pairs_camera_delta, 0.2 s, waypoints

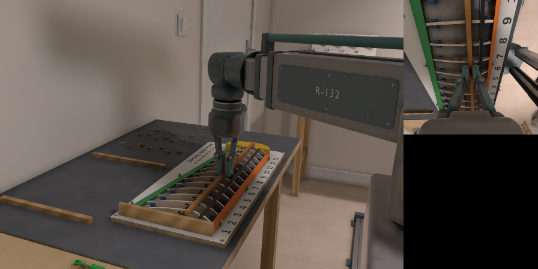R 53 77 926, -2 96 29, 92 13 -36, 7. Camera 397, 2 -96 -29

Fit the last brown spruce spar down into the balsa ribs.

position x=+0 y=+8 z=+2 grip=-7
